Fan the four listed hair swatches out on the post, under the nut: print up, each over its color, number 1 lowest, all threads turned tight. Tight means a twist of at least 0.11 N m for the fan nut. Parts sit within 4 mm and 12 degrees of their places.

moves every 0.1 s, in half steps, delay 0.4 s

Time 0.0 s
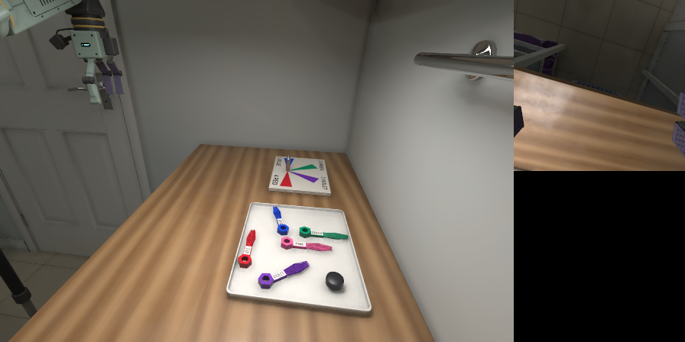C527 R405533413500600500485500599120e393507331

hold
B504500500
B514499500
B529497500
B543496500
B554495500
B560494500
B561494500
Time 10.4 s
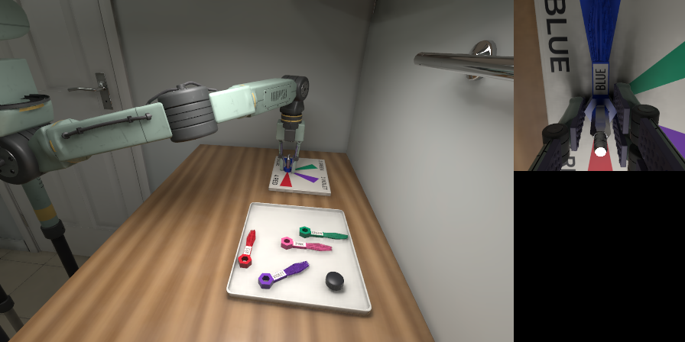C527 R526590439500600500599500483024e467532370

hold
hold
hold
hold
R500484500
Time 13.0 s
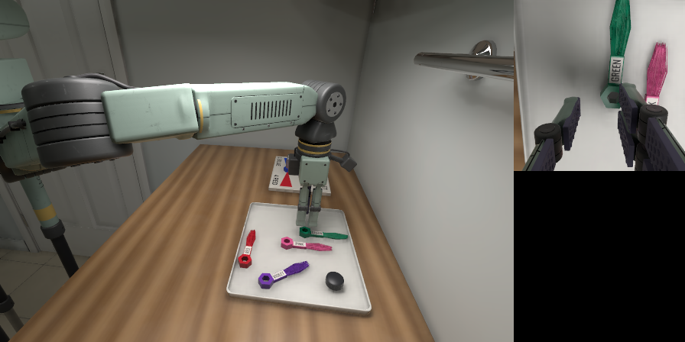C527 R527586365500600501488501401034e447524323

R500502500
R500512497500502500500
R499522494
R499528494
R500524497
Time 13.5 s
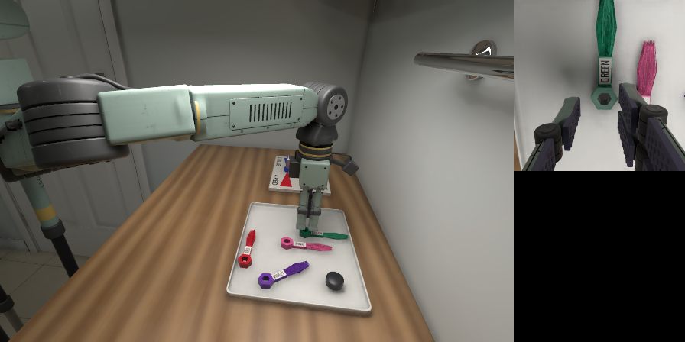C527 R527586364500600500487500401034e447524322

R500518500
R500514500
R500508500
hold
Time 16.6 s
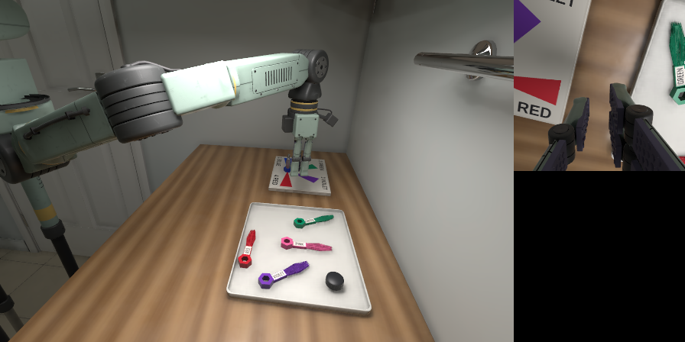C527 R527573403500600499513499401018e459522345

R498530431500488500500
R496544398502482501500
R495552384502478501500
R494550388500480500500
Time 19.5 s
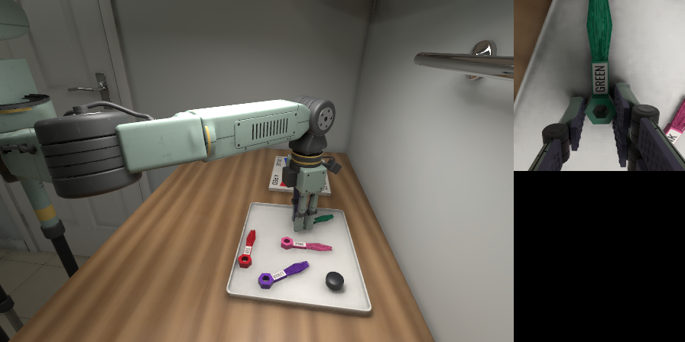C527 R525593371500600500532500405024e449532322

R500486500
R500470503
R500446516
R500428534
R500426565
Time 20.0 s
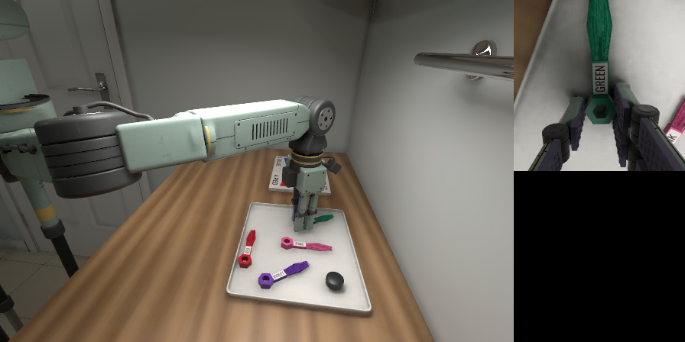C527 R525592371500600500532500405024e449531322

R502436595
R502460616
R503482622
R503496622
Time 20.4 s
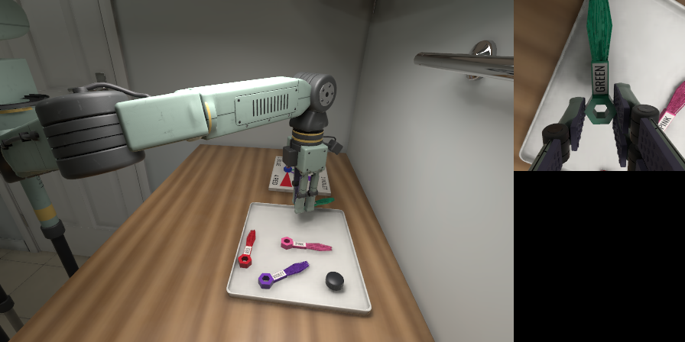C527 R525579378500600500532500405024e451525327

R501500623
R500500625
R501500621
R502500613
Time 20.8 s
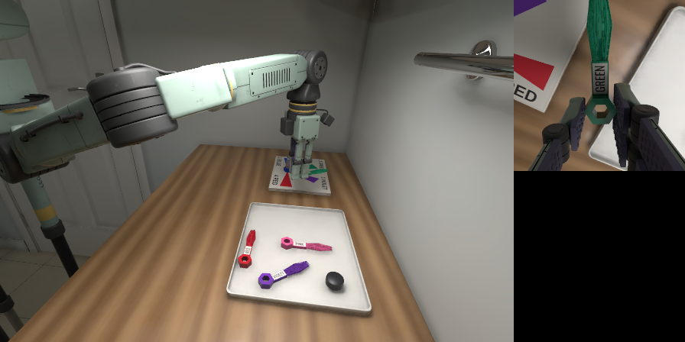C527 R526573403500600499532500405024e458522344

R502502598
R501500571503498500500
R501500543
R503500515
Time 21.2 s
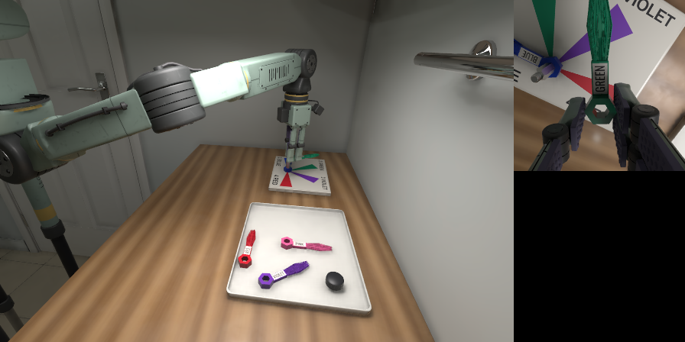C527 R526573428500600499532499405024e464523364

hold
hold
hold
R498506499
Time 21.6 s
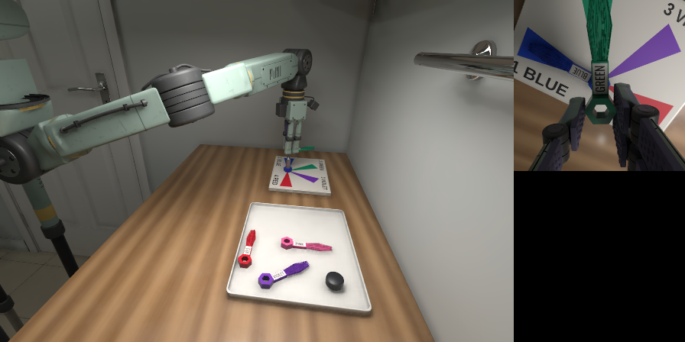C527 R526573439499600500533500406024e465525373

R498512499
R500516500
R500520500
R500524500
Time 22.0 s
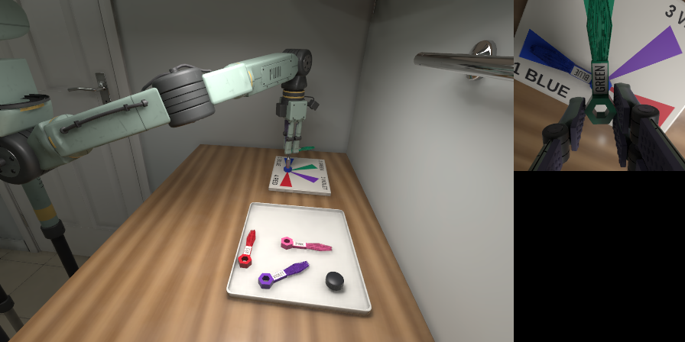C527 R526574439500600501533501406024e465525373

R500524500
R500524500
R500528500
R500532500
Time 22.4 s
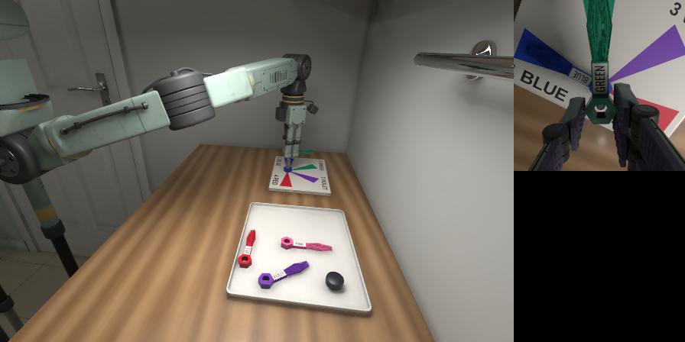C527 R526578439500600500533500406024e465527372

R500532500
R500524500
R500514500
R500506500
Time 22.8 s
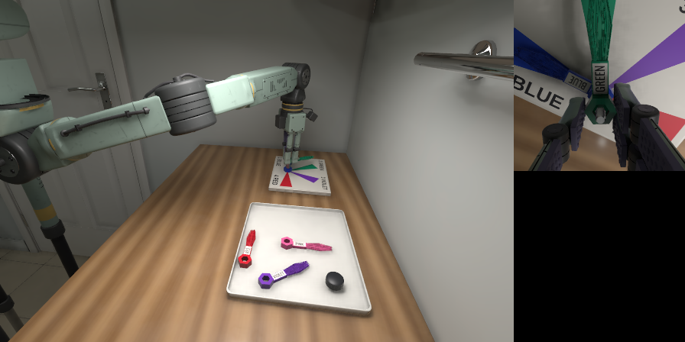C527 R526584439500600500533501406024e466529371

R500504500498500499500
hold
R500500500
R500500500500500500510
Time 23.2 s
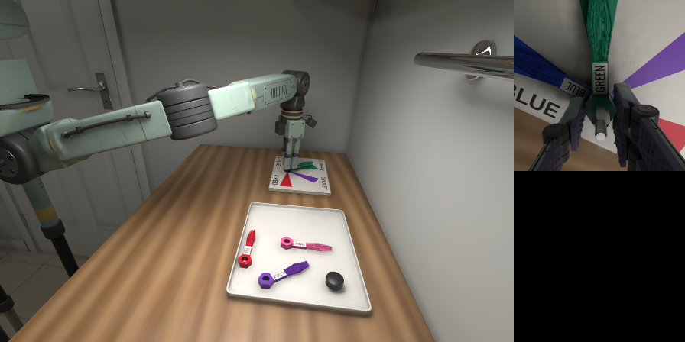C527 R526587439500600500533501406024e467531371

R500500500500500500509
hold
hold
hold
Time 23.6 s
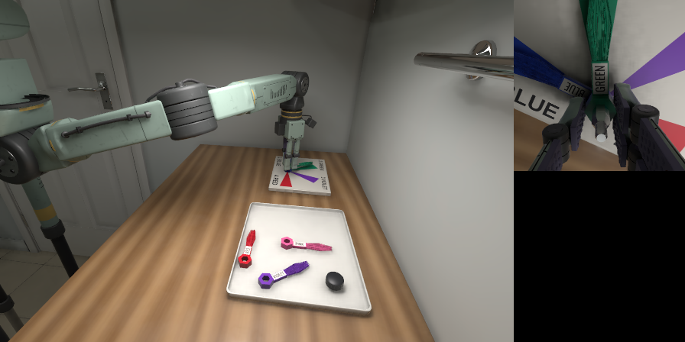C527 R526587439500600500533500406025e467531371

hold
R500486500
R500468500
R498444499
R499434494500500500493
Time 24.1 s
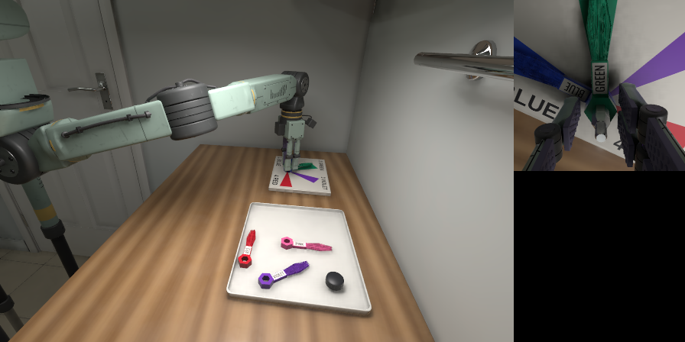C527 R526587439500600500533500406033e467531371

R496444473500498500500
R492468447
R489486410500496500500
R487498385
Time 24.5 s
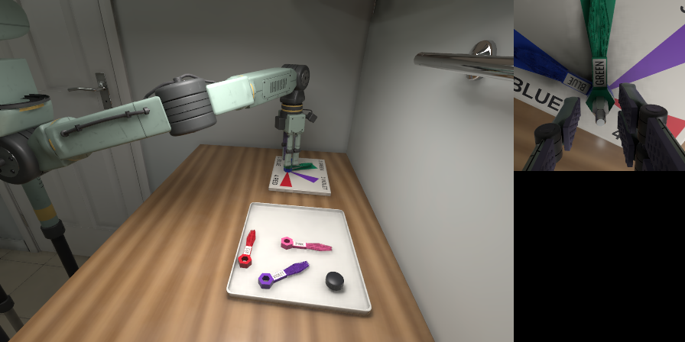C527 R526579438500600500533500405033e465526372

R483508371500496503500
R482514365500494503500
R482518368500494503500
R483522371499494502500
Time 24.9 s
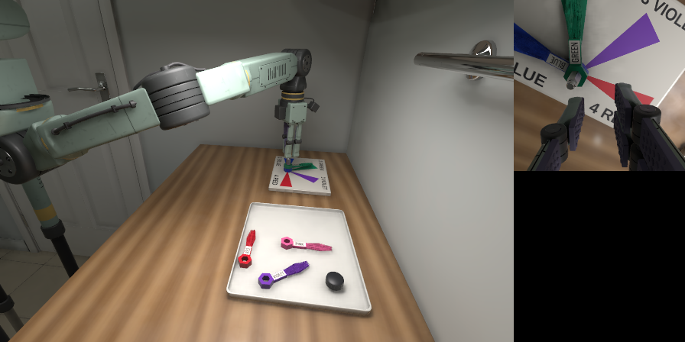C527 R524573425501600500535500406026e462522356

R483524371499494502500
R482526368
R482524365500496500500
R482524368500494500500
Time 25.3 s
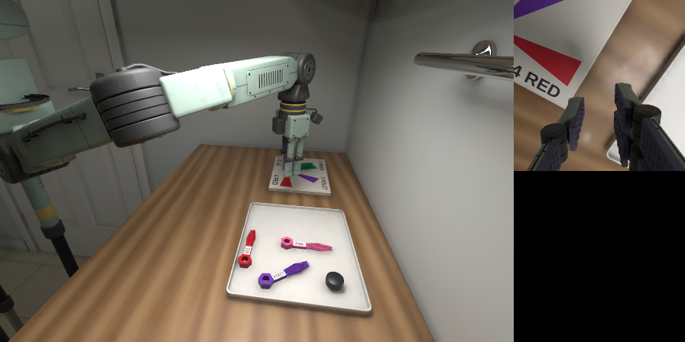C527 R521576397500600500538500408026e453523333

R482524368499494502500
R482524368499496502500
R483522377499496502500
R484520388499496502500
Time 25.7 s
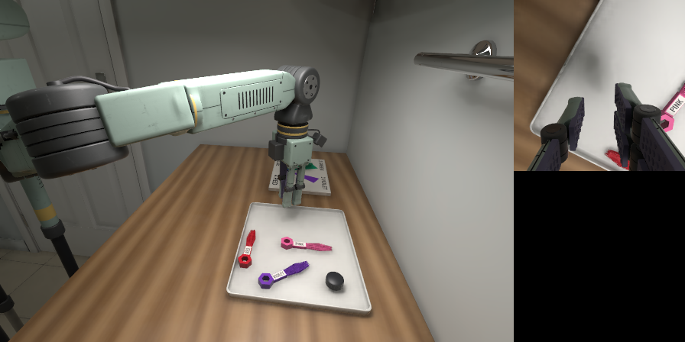C527 R517581369501600500542500409026e441526315

R489514423
R494508454500498500500
R498504480
hold
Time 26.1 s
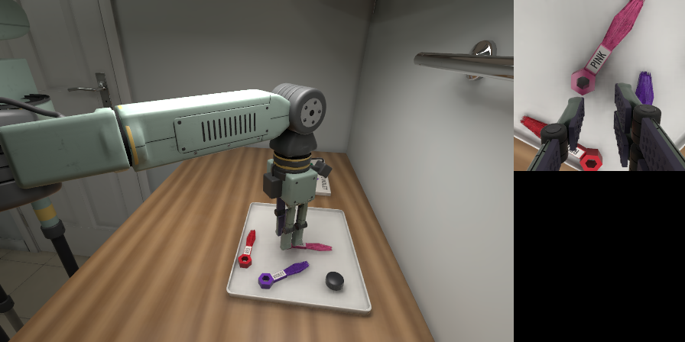C527 R513586342500600500545500411026e430529304

R500500500
hold
R500502500
R499512502
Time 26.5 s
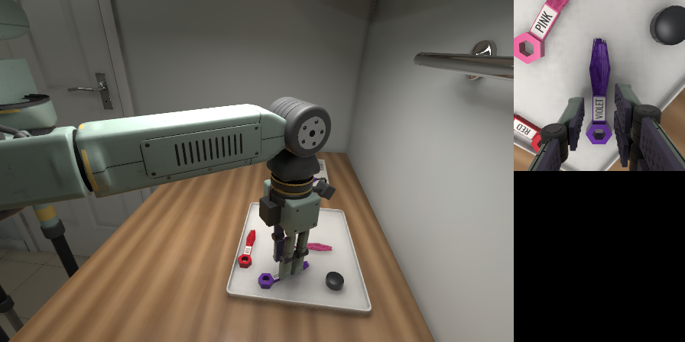C527 R512587333500600501546501411026e428530302

R499524502
R499526502500502500500
R500522500
R500512500
hold
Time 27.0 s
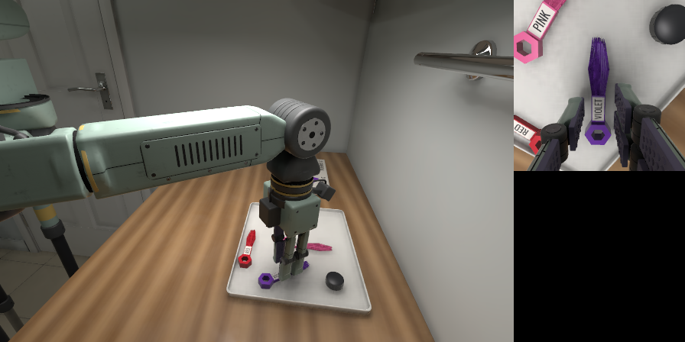C527 R512589333500600500546500411026e428531301

hold
R500500500500500500482
hold
hold
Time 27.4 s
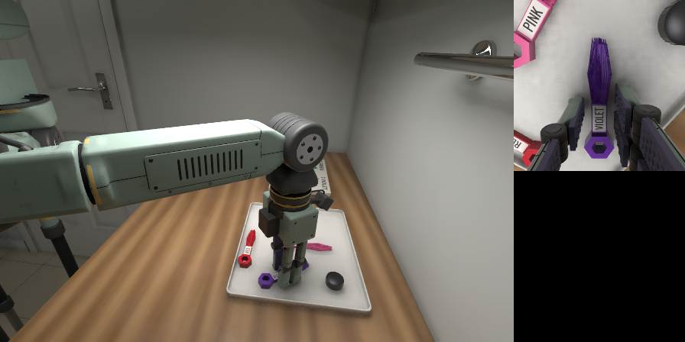C527 R512593334500600500545500411026e428533301

hold
hold
hold
R500500500500500500494
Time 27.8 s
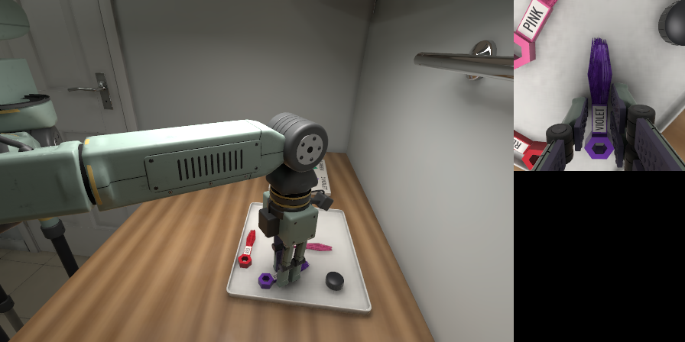C527 R512593334500600500545500411014e428533301

hold
hold
hold
hold
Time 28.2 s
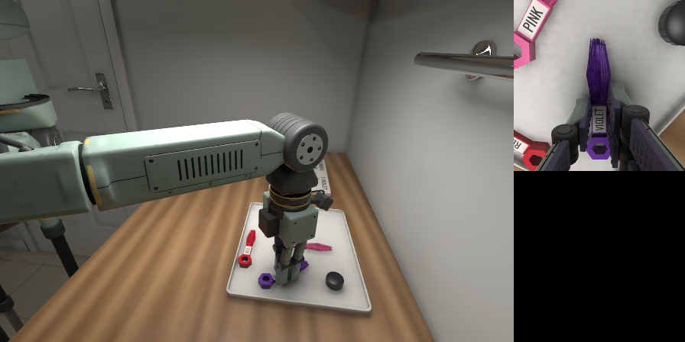C527 R512593334500600500545500411013e428533301

R500486500
R499468504
R505442522500508500500
R510424547499516502500
R518426578499526502500
R522438604500534500500
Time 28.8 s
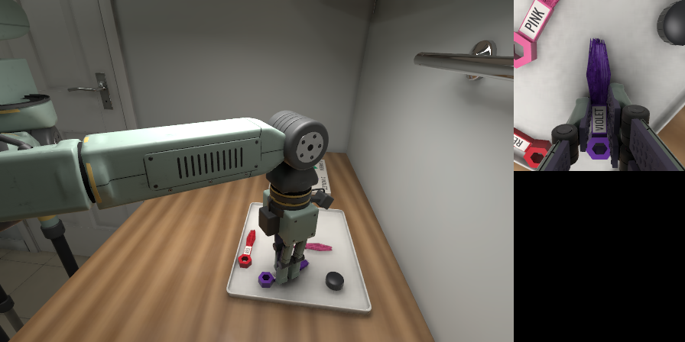C527 R512590334500600500545500411013e428531301

R526464618500540500500
R528484625500542500500
R528498625500542500500
R527500624501542498500
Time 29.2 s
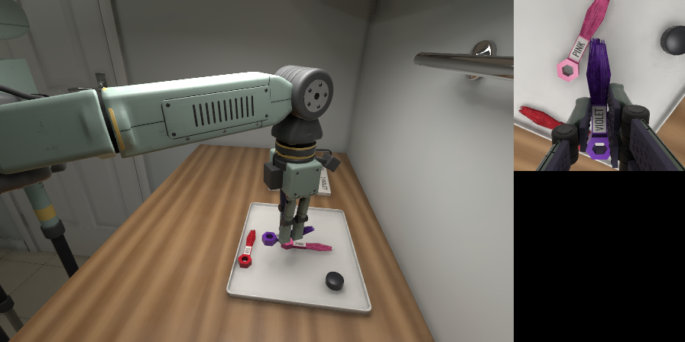C527 R515575349499600500529500404013e435523310

R527500627501544498500
R527500621498542499500
R527500624498542499500
R528500625501542498500
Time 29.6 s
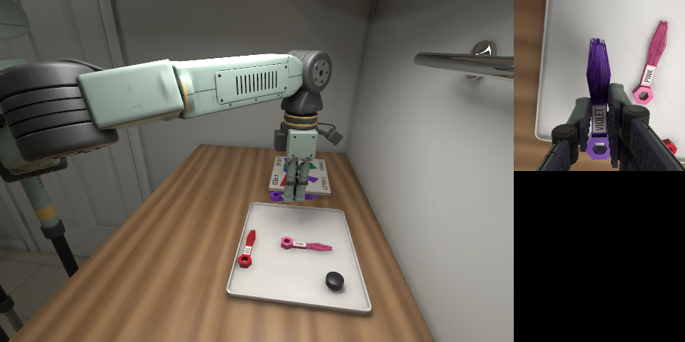C527 R521573376499600500497500400013e447519325

R527500624501542498500
R527500624501542498500
R525500617500540497500
R523500600500536497500
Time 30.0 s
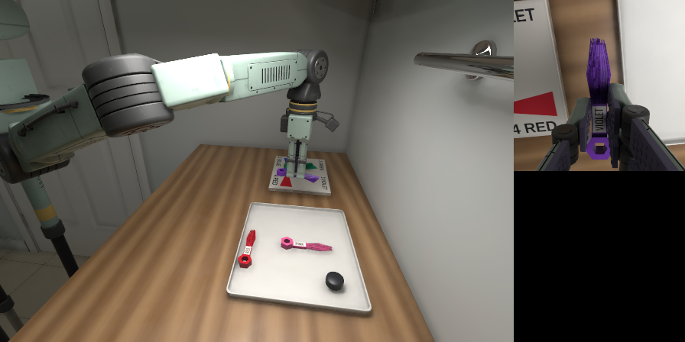C527 R527573402499600499467499406013e458519345

R518500572501526498500
R511502543501516498500
R504502517
R502500504
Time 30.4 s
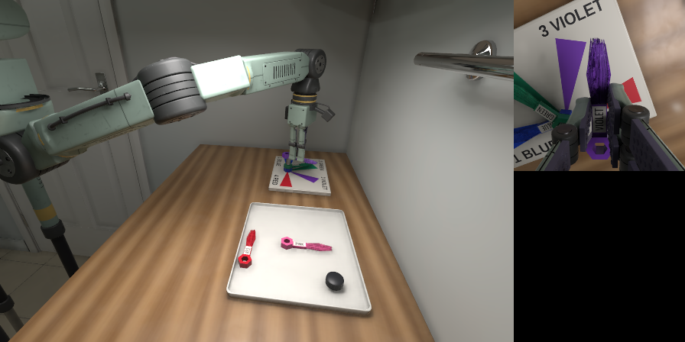C527 R532573427499600500441499419013e464521369

hold
hold
R498506499
R500512497
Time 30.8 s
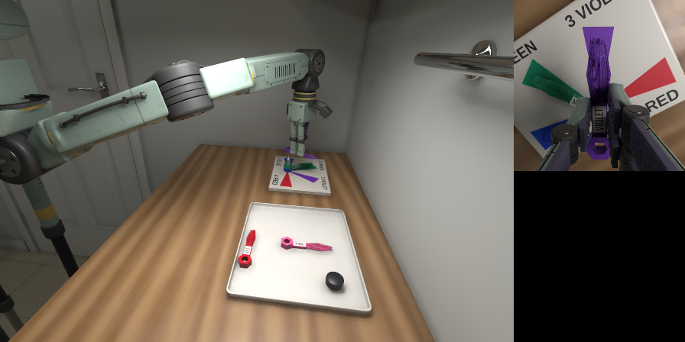C527 R533573433500600500435500424013e464523375

R501518498500502500500
R500520500
R500522500
R500524500
R500528500
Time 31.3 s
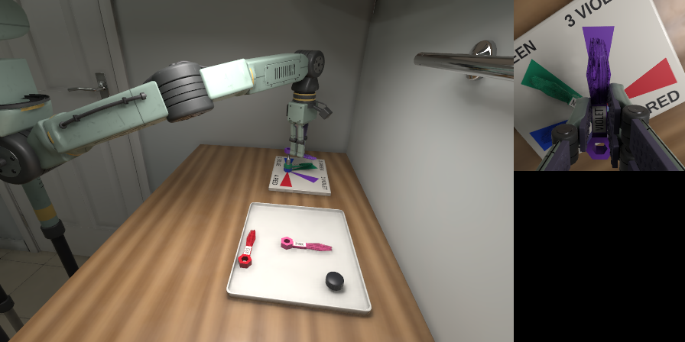C527 R533575432500600500435500424013e465524374

R500530500
R500524500
R500516500
R500508500
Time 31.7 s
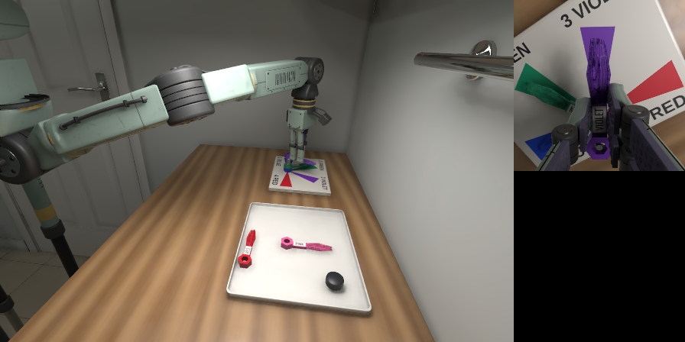C527 R533580433500600500435500424013e465526373

hold
hold
R500500500500500500510
R500500500500500500509
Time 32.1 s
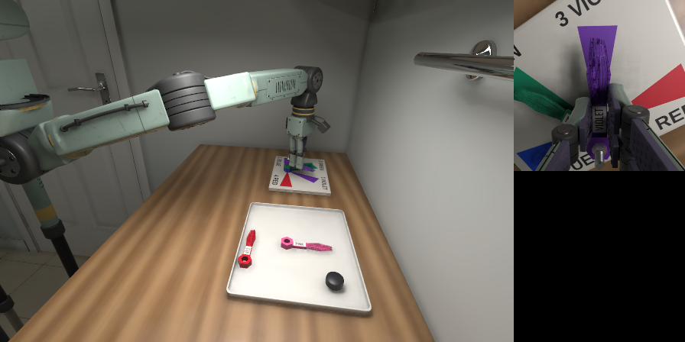C527 R533584432500600500435500424013e466527372

hold
hold
hold
hold
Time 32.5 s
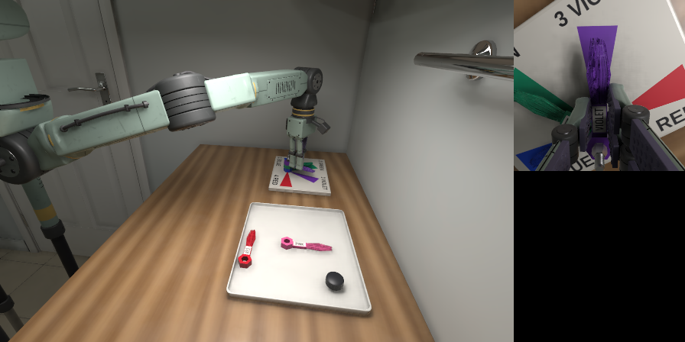C527 R533584432500600500435500424017e466527372

R500486500
R498468499
R497450495
R494444485500504500509
R483460457500514500500
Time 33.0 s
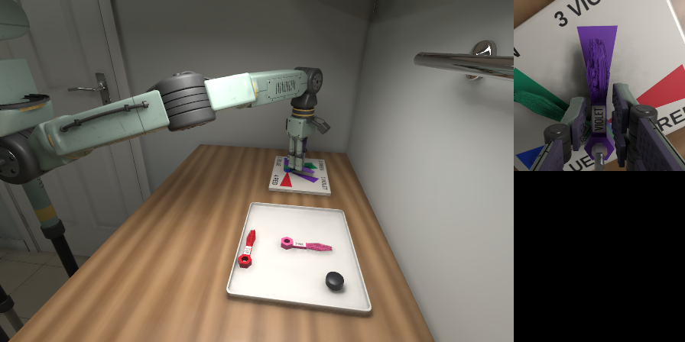C527 R533584432500600500435500424023e466527373

R468482426499524502500
R456498396499532502500e475486380
R450506382500536500500e468502364
R447514376502540501500e459516362
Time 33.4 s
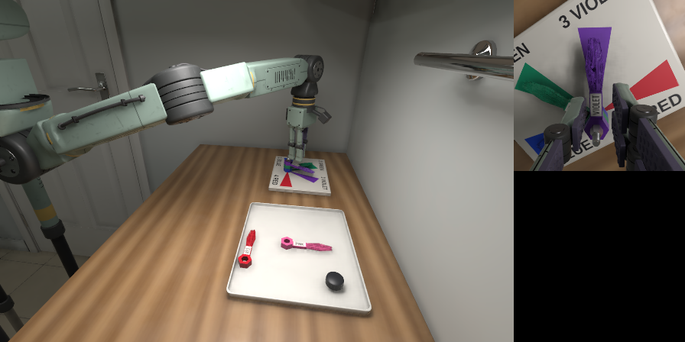C527 R532574430500600500433500426025e464521369

R446520371502540501500e450512372
R446524374500540503500e440506385
R446526374500540503500
R446528371500540503500e428520396
